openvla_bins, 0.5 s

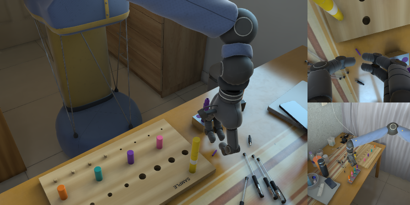R 194 122 871, -1 77 64, -29 -62 73, 14, tips 0 -19 158, 15 17 160, -15 17 160. Base. Camera 686, 0 -77 -64

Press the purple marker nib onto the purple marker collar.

127 133 134 128 128 128 24 128 128 128 128 128 128 128 128 128 128 128 128
